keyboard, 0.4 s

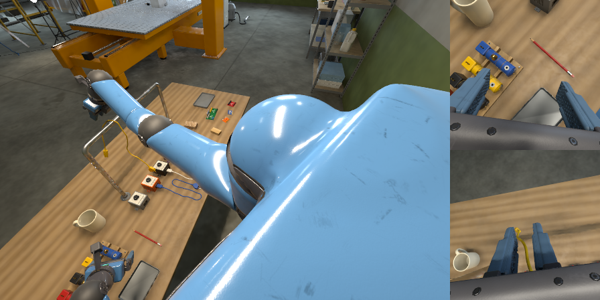R -555 495 624, -58 79 19, 32 0 95, 24. L -391 743 125, -28 81 51, 96 20 21, 94. Camera 928, 0 76 65, 100 0 0

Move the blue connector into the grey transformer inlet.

R> d46 r36 s16 l1 z16
